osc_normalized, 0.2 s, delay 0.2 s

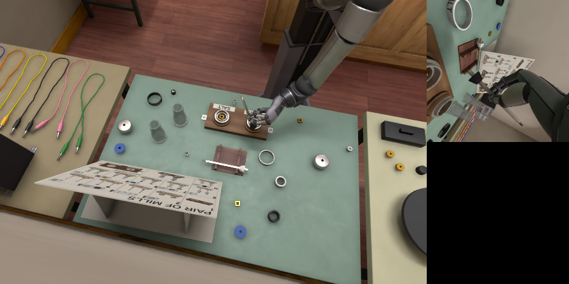R 370 -423 149, -31 -81 -50, 93 -38 3, 1, tips 13 32 105, 19 46 105, 6 45 106, -8 31 50. Base. Camera 777 -620 897, -40 7 -91, 14 99 2

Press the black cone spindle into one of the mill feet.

[-0.064, 0.083, -0.010, -0.171, 0.091, 0.018, 0.99, 0.000, 0.000, 0.000, 0.000, 0.000, 0.000, 0.000, 0.000, 0.000, 0.000, 0.000, 0.000, 0.000, 0.000, 0.000]
